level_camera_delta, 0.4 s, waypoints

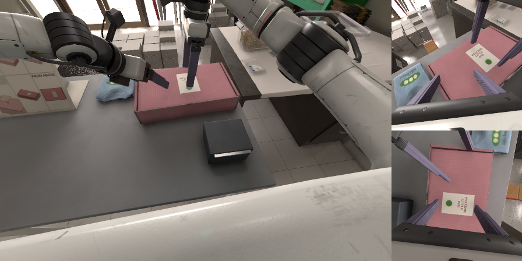R -28 306 457, -16 99 -6, -15 3 99, 112. L -157 313 419, 21 77 61, 95 0 -32, 105. Base. Head -10 56. Camera 1217, 0 83 56, 100 0 0

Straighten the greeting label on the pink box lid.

R540450470501500500516 L470450460499502500522 B500500500
